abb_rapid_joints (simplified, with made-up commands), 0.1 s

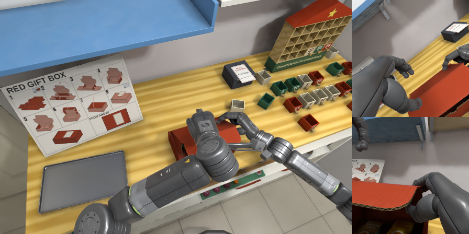R joints 15 37 -25 110 21 -14 53, 533 -133 118, 55 67 -49, 74 -11 67, 3, tips 11 40 122, 23 58 123, 6 58 128, -10 43 56, -22 42 51. L joints 75 20 -63 117 34 -93 66, 476 -19 232, 27 -14 -95, -93 21 -29, 54, tips 15 -12 124, 24 -81 125, 6 -81 125, -10 -41 66, -22 -39 59. Torso joints 315. Base. Camera 207 198 795, 51 -23 -83, -38 -92 2
T_ROB_R: MoveAbsJ [15.1,37.0,-25.2,110.0,20.7,-13.7,52.9], v10, fine, tool0;
T_ROB_R: g_MoveTo 3.0;
T_ROB_R: Set_thumb [11.3,40.1,122.1];
T_ROB_R: Set_index [22.8,58.0,122.9];
T_ROB_R: Set_middle [6.1,58.2,128.0];
T_ROB_R: Set_ring [-10.1,43.0,56.3];
T_ROB_R: Set_little [-22.0,41.7,51.2];
T_ROB_L: MoveAbsJ [75.2,20.2,-62.8,117.1,33.8,-93.5,66.0], v10, fine, tool0;
T_ROB_L: g_MoveTo 54.2;
T_ROB_L: Set_thumb [14.9,-12.2,124.5];
T_ROB_L: Set_index [23.7,-81.3,125.4];
T_ROB_L: Set_middle [6.5,-81.4,125.2];
T_ROB_L: Set_ring [-10.4,-40.5,65.6];
T_ROB_L: Set_little [-21.7,-38.7,59.3];
Set_torso [315.4];
Set_base [0.0,0.0,0.0];

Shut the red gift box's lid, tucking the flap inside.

T_ROB_R: MoveAbsJ [15.2,37.3,-25.5,109.5,21.0,-13.9,53.0], v50, fine, tool0;
T_ROB_R: g_MoveTo 0.0;
T_ROB_R: Set_thumb [9.5,54.0,116.2];
T_ROB_R: Set_index [22.6,57.7,123.5];
T_ROB_R: Set_middle [6.1,44.2,123.0];
T_ROB_R: Set_ring [-10.2,42.8,56.4];
T_ROB_R: Set_little [-21.9,41.9,51.5];
T_ROB_L: MoveAbsJ [76.2,12.6,-66.5,113.1,28.0,-101.5,76.0], v400, fine, tool0;
T_ROB_L: g_MoveTo 54.5;
T_ROB_L: Set_thumb [15.2,-11.8,124.5];
T_ROB_L: Set_index [23.7,-81.9,125.4];
T_ROB_L: Set_middle [6.7,-80.8,125.0];
T_ROB_L: Set_ring [-10.5,-40.6,65.9];
T_ROB_L: Set_little [-21.4,-38.6,59.2];
